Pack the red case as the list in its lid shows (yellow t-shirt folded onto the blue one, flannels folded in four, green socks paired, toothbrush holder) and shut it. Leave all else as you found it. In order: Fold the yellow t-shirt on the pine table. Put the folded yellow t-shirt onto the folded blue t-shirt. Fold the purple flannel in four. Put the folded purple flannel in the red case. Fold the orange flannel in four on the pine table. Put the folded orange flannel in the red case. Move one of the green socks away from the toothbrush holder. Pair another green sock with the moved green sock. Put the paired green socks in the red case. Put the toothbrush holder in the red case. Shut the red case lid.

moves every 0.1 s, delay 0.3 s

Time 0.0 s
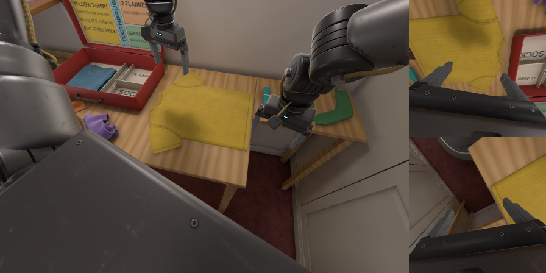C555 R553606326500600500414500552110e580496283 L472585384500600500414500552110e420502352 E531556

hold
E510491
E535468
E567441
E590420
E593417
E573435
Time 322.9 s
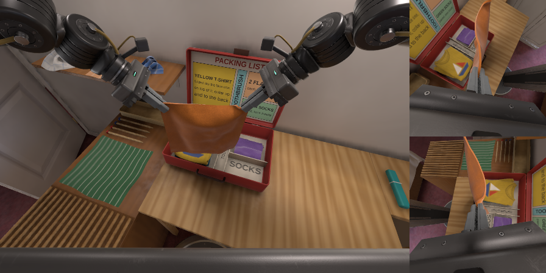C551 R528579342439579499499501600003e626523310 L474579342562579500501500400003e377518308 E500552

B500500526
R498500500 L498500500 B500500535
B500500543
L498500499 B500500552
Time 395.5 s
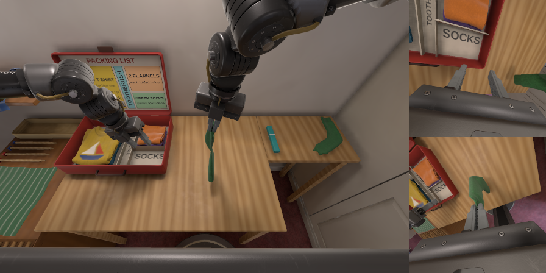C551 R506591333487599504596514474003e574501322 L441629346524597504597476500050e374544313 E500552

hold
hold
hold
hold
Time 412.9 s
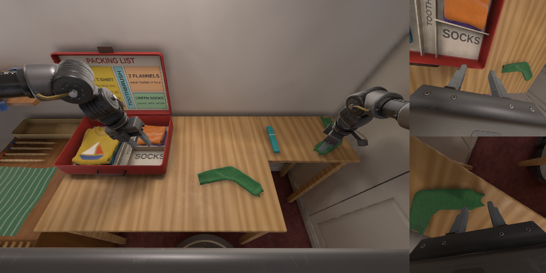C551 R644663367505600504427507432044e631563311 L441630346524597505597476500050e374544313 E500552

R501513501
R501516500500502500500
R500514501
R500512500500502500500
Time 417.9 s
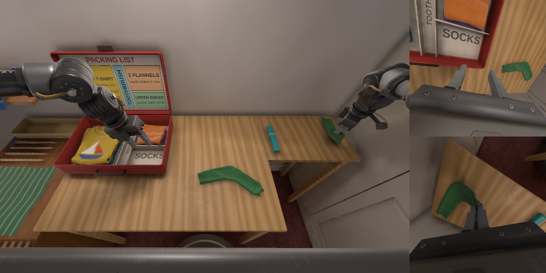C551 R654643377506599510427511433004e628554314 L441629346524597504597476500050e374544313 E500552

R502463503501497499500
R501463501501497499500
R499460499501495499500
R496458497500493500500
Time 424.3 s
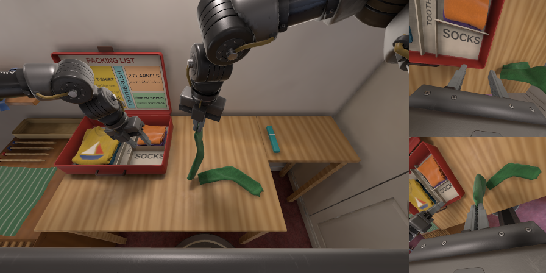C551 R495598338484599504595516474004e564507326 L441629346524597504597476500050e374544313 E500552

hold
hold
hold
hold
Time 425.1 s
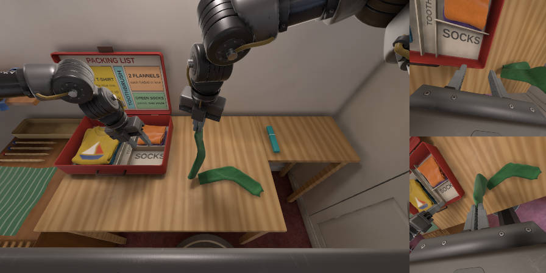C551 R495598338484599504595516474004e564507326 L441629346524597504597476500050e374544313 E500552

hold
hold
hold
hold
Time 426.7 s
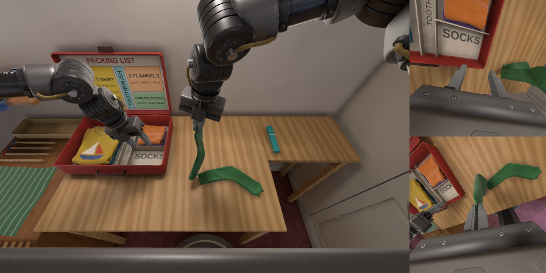C551 R495598338484599504595516474004e564507326 L441629346524597504597476500050e374544313 E500552

hold
hold
hold
hold
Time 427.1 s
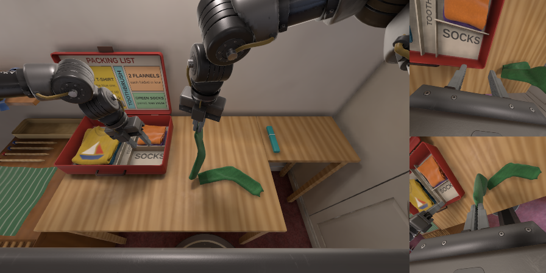C551 R495598338484599504595516474004e564507326 L441629346524597504597476500050e374544313 E500552

hold
hold
hold
hold
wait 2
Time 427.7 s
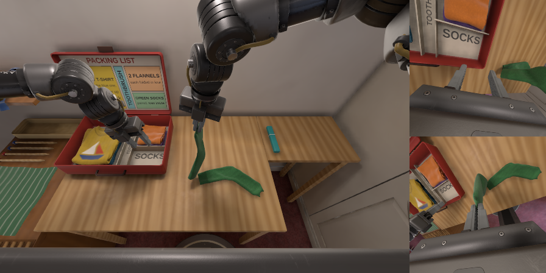C551 R495598338484599504595516474004e564507326 L441629346524597504597476500050e374544313 E500552

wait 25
R501504500
R501507501500499500500
R501509501
R501509501
R502510500501499501500
R503509500
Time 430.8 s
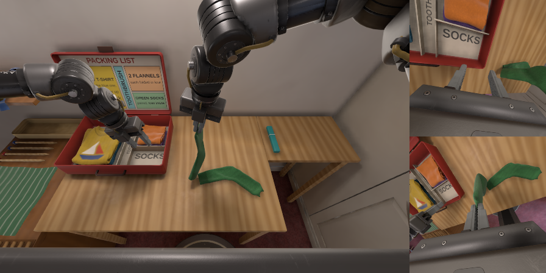C551 R495600339484599504596516475004e564509327 L441629346524597504597476500050e374544313 E500552

R504508500
R504507499500500501500
R504507498
R505507498500500502500
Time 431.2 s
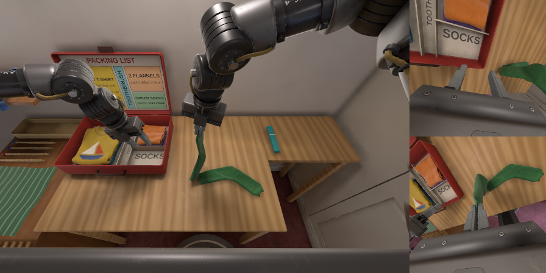C551 R496604339484599504596517476004e565512328 L441629346524597504597476500050e374544313 E500552

R509507498501500502500
R512507498501500503500
R515507496501500503500
R518507495501500503500e523504500
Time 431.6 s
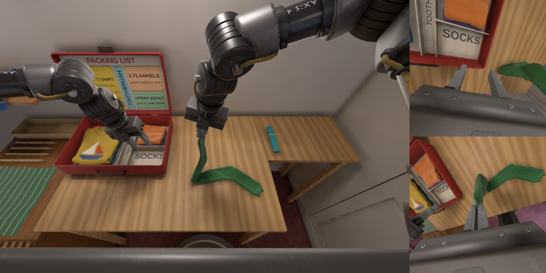C551 R498607338481598504595519476004e569514329 L441629346524597504597476500050e374544313 E500552

R519507495501500503500e524503499
R519507495500500503500e525505499
R519509495500500504500
R519512496501501504500
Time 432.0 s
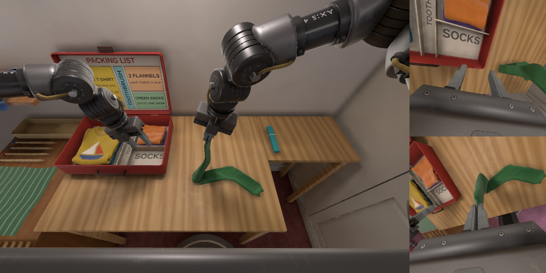C551 R505610337477597506594523476004e578516329 L441629346524597504597476500050e374544313 E500552

R520514496501501504500
R520515495501501504500
R520517494501501504500
R520519495501501504500
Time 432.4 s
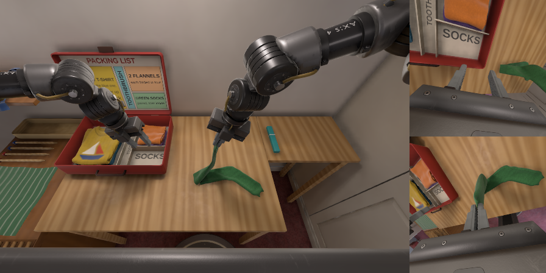C551 R513614335472596507593529476004e589521329 L441630346524597504597476500050e374544313 E500552

R520520495501501504500
R519520495501501504500
R519520494502503504500e526520493
R519521494502504504500
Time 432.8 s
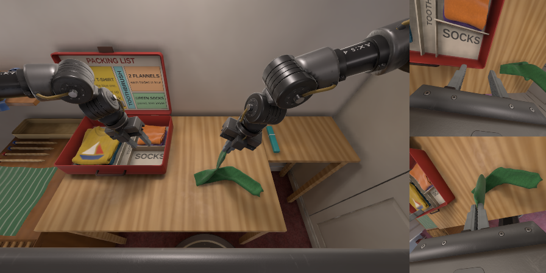C551 R521622333467594509590534475004e601530328 L441630346524597504597476500050e374544313 E500552

R519523493502504505500
R519524493502504505500
R520525493502504505500
R519525493502504504500
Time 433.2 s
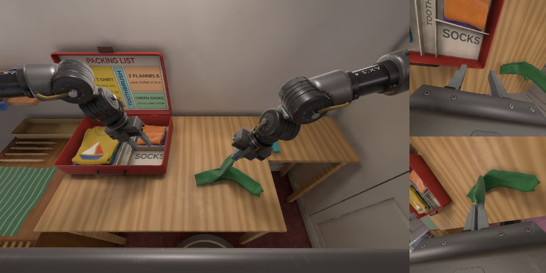C551 R529630331462592513587540472004e612540325 L441629346524597504597476500050e374544313 E500552

R518524493501504504500
R516523493501504505500
R515522493502504505500
R516522493502505504500e524523477
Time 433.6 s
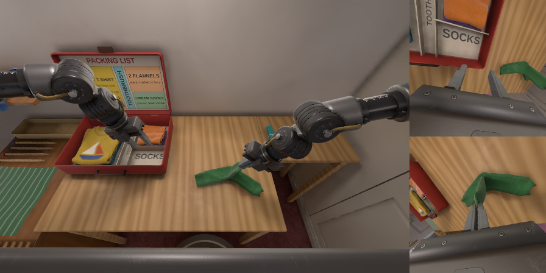C551 R537641328457589517583547468004e624553317 L441629346524597504597476500050e373544313 E500552

R516521493502505504500
R514520493502504504500
R513520492502504504500
R513519493502504504500
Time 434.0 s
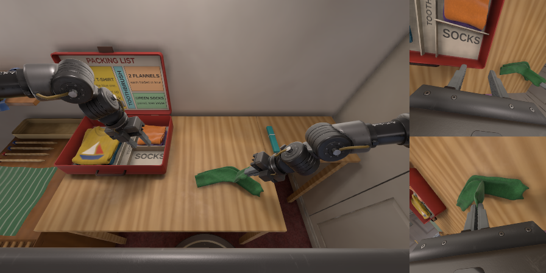C551 R543650325453585522577552464004e634563308 L441629346524597504597476500050e373544313 E500552

R513518493502504504500
R512516493502505504500
R511515493502504503500
R510513494502504502500
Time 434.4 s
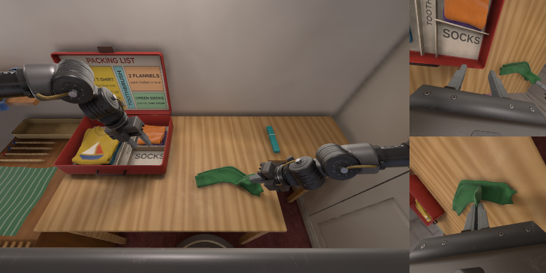C551 R549658322449582527572557461004e641572297 L441629346524597504597476500050e374544313 E500552

R509512494502503502500
R508511495502503502500
R508511495501503502500
R507509495501503502500
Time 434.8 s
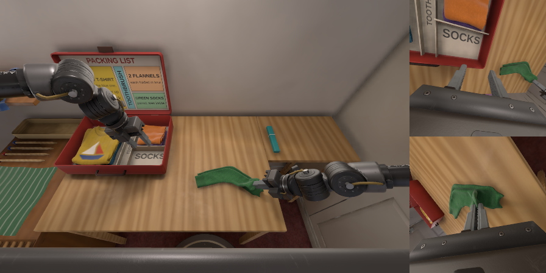C551 R553664319448579532568561459004e645577289 L441629346524597504597476500050e374544313 E500552

R504505496501502502500
R502502498
hold
hold
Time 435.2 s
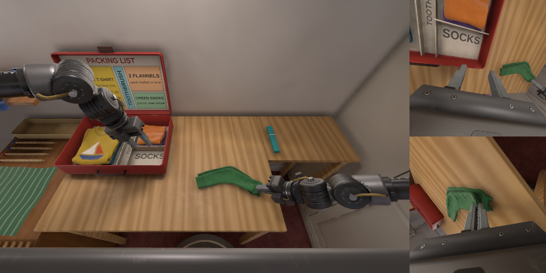C551 R556669317447577535564564457004e647580285 L441629346524597504597476500050e374544313 E500552

R496496503499499498500
R492491506498497497500
R489487508498496496500e491488522
R487486507498495496500e489486525
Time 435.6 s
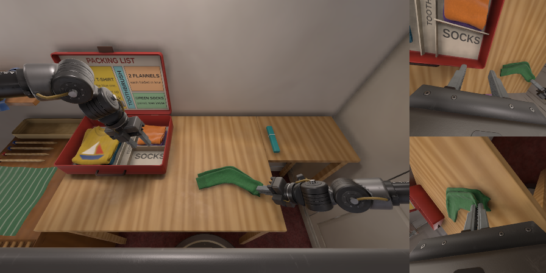C551 R557669317447577536564564457004e646579285 L441629346524597504597476500050e374544313 E500552

R486484508498496496500
R486483508497496497500
R485481508497496497500
R484480508498495496500
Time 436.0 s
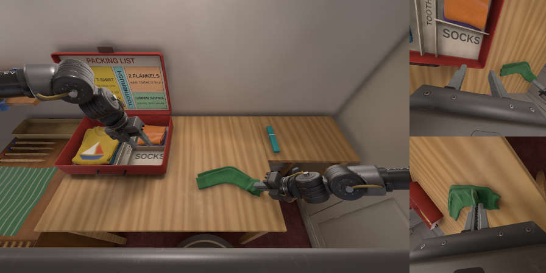C551 R552664320449581531570559460004e642574295 L441630346524597504597476500050e374544313 E500552

R482478509498495495500
R480475510498495494500
R477472510497494494500
R476470509497494494500e463462536
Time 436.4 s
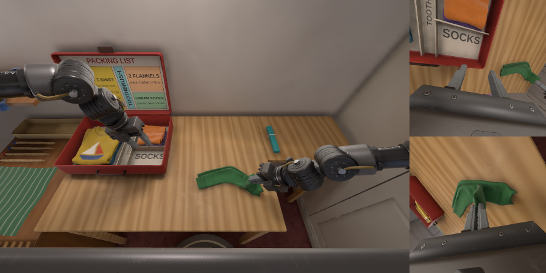C551 R546656323452584525575554462004e635567306 L441630346524597504597476500050e374544313 E500552

R475468510497495494500e459459534
R474467510498495494500e457458529
R474469509498495494500e458460523
R474469509497495495500
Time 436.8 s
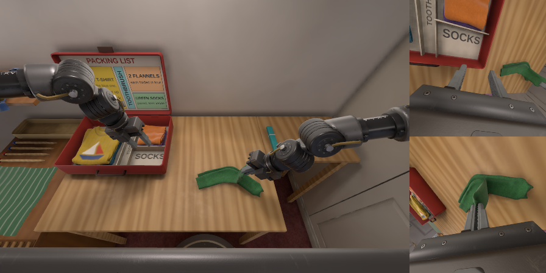C551 R536644327457588518582547466004e621553320 L441630346524597504597476500050e374544313 E500552

R475472509497495495500
R476472510498496495500
R476474510499497494500
R475474509499498494500
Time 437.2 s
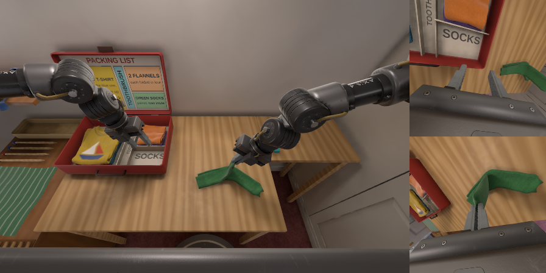C551 R526630332463592512587539471004e605536328 L441629346524597504597476500050e374544313 E500552

R476475509498498495500
R477475509498498495500
R479478508499497495500e469478500
R481480508499497495500e470478498
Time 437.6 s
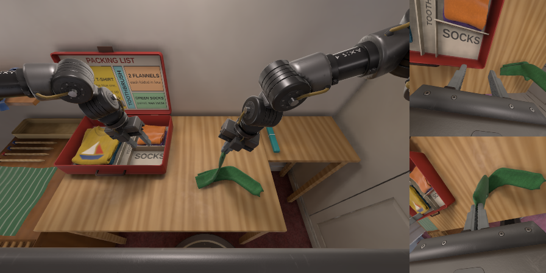C551 R515619335470595509591531474004e590525330 L441629346524597504597476500050e374544313 E500552

R483482508499499496500
R484483508499500497500
R485485508499500498500
R486485508500500498500
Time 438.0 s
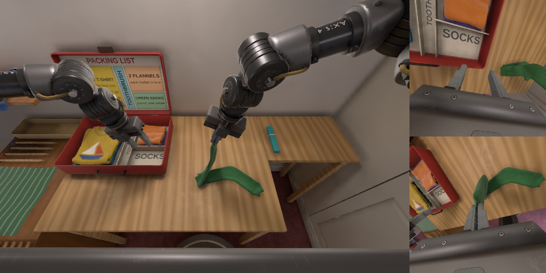C551 R507611339477597506594524476004e578517330 L441629346524597504597476500050e374544313 E500552

R488486508500500498500
R489488507500500498500
R491492505499500498500
R494494503499500498500
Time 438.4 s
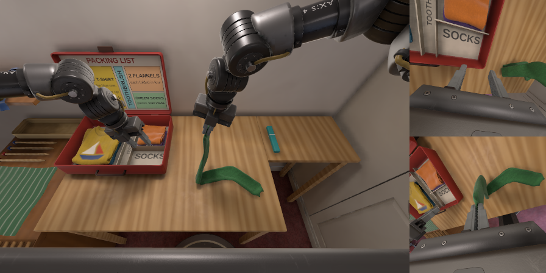C551 R500604342480598505595521476004e570512328 L441629346524597504597476500050e374544313 E500552

hold
hold
hold
hold
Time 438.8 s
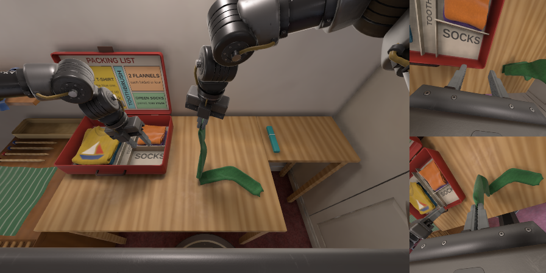C551 R497601344483598504595518476004e566511328 L441629346524597504597476500050e374544313 E500552

hold
hold
hold
hold
